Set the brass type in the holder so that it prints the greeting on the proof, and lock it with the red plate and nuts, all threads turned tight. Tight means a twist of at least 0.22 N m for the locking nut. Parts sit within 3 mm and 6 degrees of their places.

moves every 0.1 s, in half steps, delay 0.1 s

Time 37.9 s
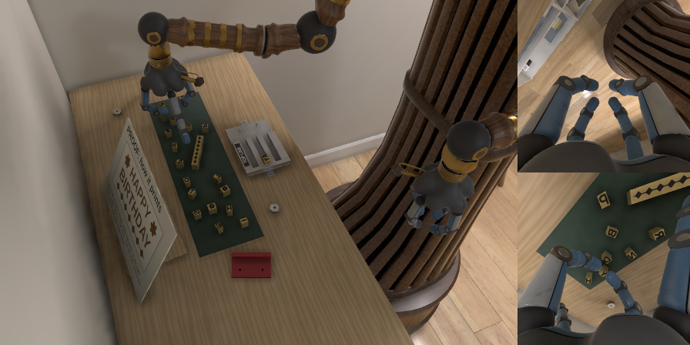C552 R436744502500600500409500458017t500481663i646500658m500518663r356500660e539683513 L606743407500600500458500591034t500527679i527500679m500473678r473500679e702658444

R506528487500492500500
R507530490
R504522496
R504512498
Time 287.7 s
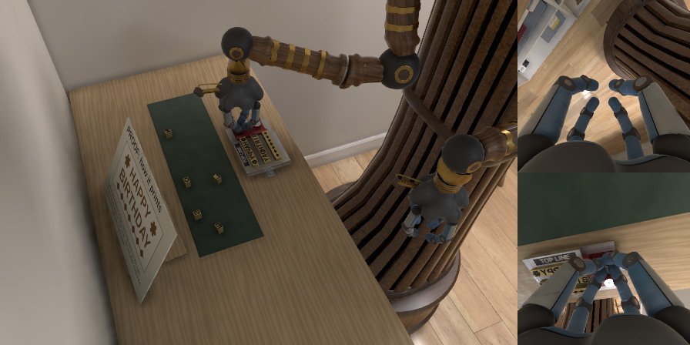C552 R488747491499600500557501582005t500490678i516493679m510515678r489508678e590691485 L606753407500600500458500591034t500527679i527500679m500473678r473500679e702668444

Re499480450
Re496478451
Re496476451
Re493476451
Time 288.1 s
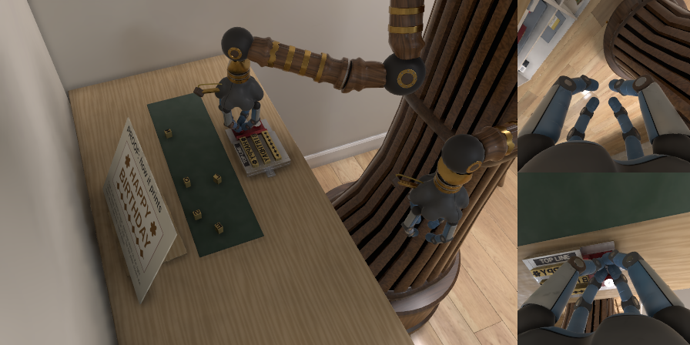C552 R488747491499600500557501582005t500491678i516493679m510515678r489508678e590687475 L606753407500600500458500591034t500527679i527500679m500473678r473500679e702668444

Re492474452
Re491472451
R497524506e488470451
Re486470452
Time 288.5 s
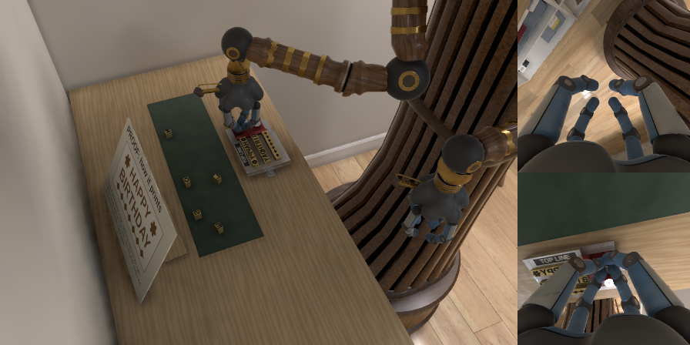C552 R488747491499600500557500582005t500491678i516493679m510515678r489508678e588682467 L606753407500600500458500591034t500527679i527500679m500473678r473500679e702668444

Re485470454
Re482468454
R497514506t500523483i464505472m492464472r534493473
R497492506t500502493i486504487m492485487r511493488e500502503
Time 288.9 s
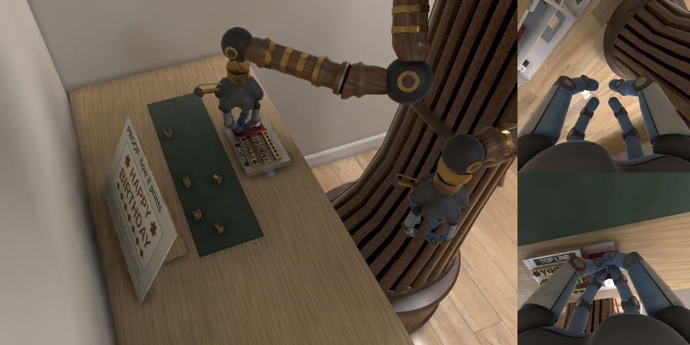C552 R488747491500600500557500582005t500491678i516493679m510515678r490508678e585674455 L606753407500600500458500591034t500527679i527500679m500473678r473500679e702668444

R499454507500502500500t500477501i515504498m492515499r478493501e505510515
R503406506t500471502i527508501m493528501r466496502e500500503
R519388506t500474504i529504504m496532506r466497505
R538394515t500483501i519503503m497521503
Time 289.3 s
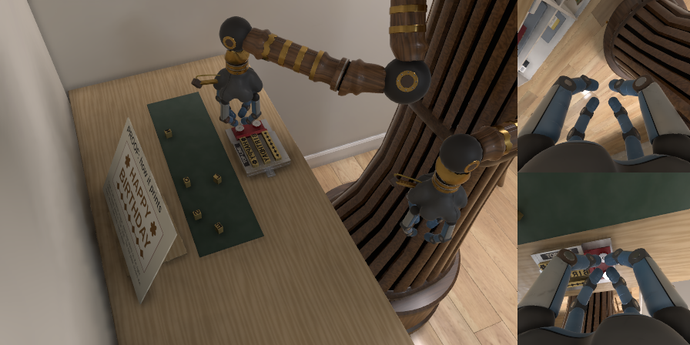C552 R487737491500600500558500582031t500473678i526497676m503523676r475502677e586675457 L605753407500600500458500591034t500527679i527500679m500473678r473500679e702668444

R549420520e516482482
R549462520m499505501e523478478
R539492517
hold
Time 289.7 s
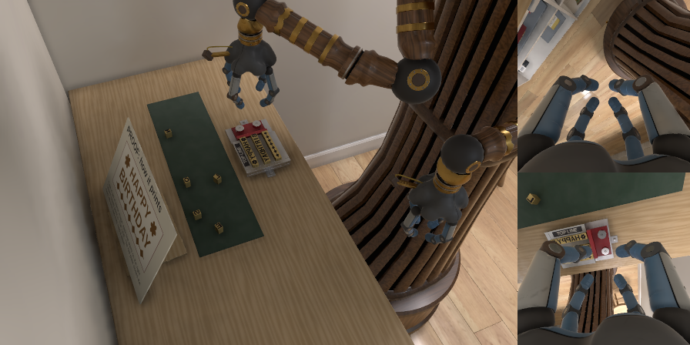C552 R498720495499600500558501582069t500456679i544500679m500544679r456500679e591671452 L606753407500600500458500591034t500527679i527500679m500473678r473500679e702668444

R504500504
hold
hold
hold
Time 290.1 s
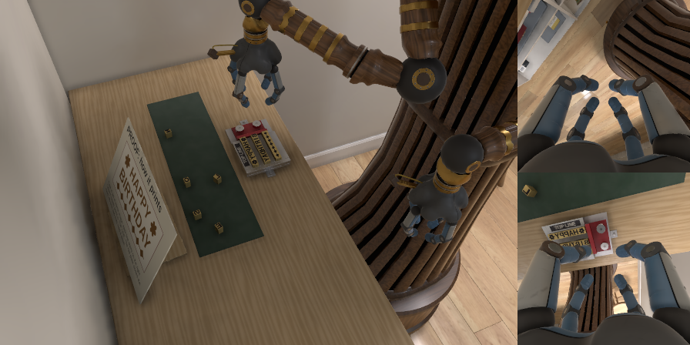C552 R499720495500600500558500582069t500456679i544500679m500545679r455500679e591671452 L606753407500600500458500591034t500527679i527500679m500473678r473500679e702668444

hold
R502502504
hold
hold
R500500503
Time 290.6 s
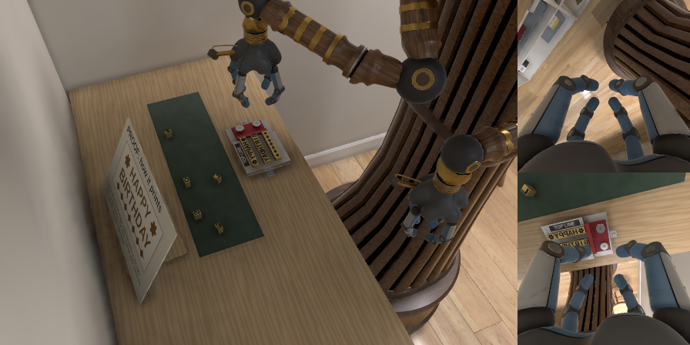C552 R499720496500600500558500582069t500456679i544500679m500545679r455500679e591671452 L606753407500600500458500591034t500527679i527500679m500473678r473500679e702668444

hold
hold
hold
hold
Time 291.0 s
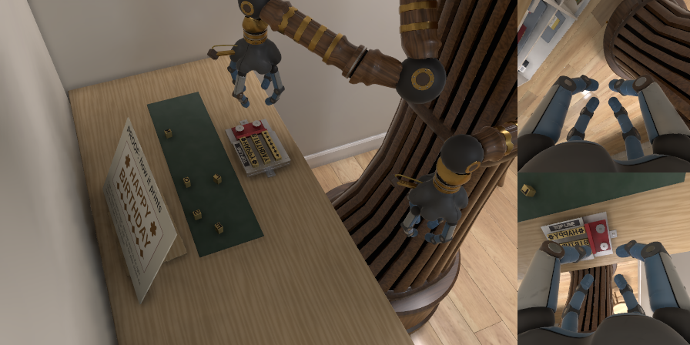C552 R499720496500600500558500582069t500456679i544500679m500545679r455500679e591671452 L606753407500600500458500591034t500527679i527500679m500473678r473500679e702668444

hold
hold
hold
hold
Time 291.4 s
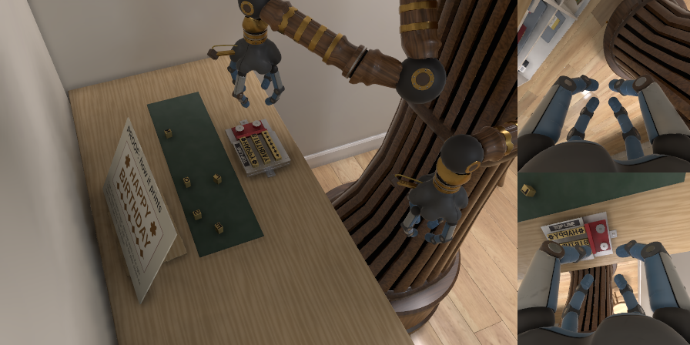C552 R499720496500600500558500582069t500456679i544500679m500545679r455500679e591671452 L606753407500600500458500591034t500527679i527500679m500473678r473500679e702668444

done
